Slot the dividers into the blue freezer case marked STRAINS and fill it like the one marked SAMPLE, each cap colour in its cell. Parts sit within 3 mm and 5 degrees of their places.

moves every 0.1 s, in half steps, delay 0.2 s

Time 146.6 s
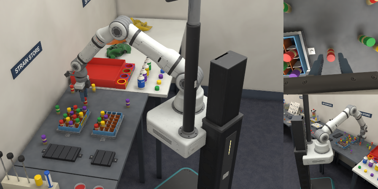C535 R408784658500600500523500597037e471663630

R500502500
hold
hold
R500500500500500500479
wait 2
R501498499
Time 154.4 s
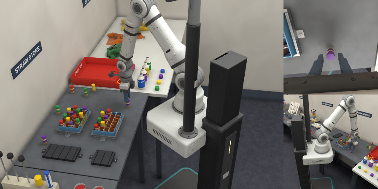C535 R471783650500600500523500597037e498637632

R500508500
hold
R500500500
hold
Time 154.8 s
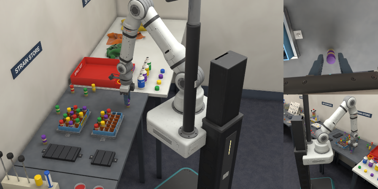C535 R471786650500600500523500597037e495640633

hold
hold
R500500500500500500479
hold
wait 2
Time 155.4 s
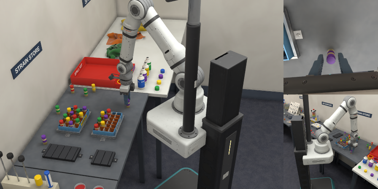C535 R471786650500600500523500597037e495640633

hold
hold
R500498500
R500494500500500500492
R500488497
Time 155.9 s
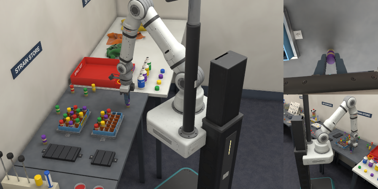C535 R471786650500600500523500597021e495640633

R497480494
R492462480
R483438458
R471422431
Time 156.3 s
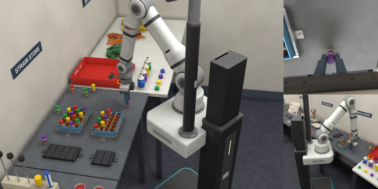C535 R471784649500600500523500597021e497638632

R459418407
R453430391
R449452384
R449474381497500500500
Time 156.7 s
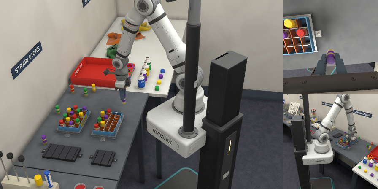C535 R466771639500600501523499597021e504629618

R449490381
R450504382
R452516386
R460530404
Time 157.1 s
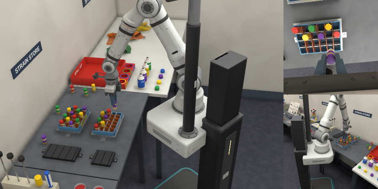C535 R456763616500600501523499597021e504626604

R469544428
R479546454
R490536477
R497520491
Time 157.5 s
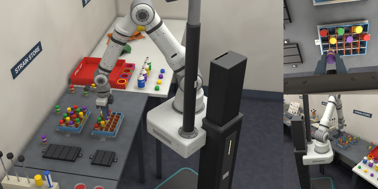C535 R447768593501600500523499597021e496631594

R501508499
hold
hold
R501504501
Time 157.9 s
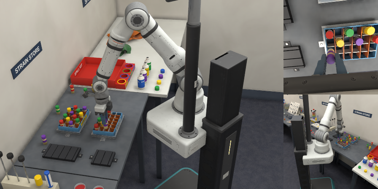C535 R445773590500600500523500597021e491634593

R503510503
R503516503
R501522501
R501528501
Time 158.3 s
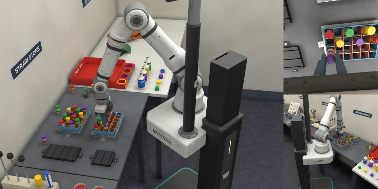C535 R446774590500600500523500597021e490635593

R500530500
R500528500
R500524500
R500516500
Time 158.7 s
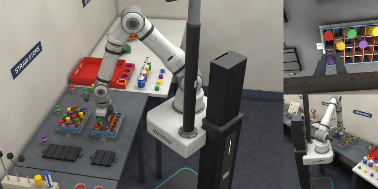C535 R446779590500600500523500597021e486638593

R500510500
hold
hold
R500500500500500500516
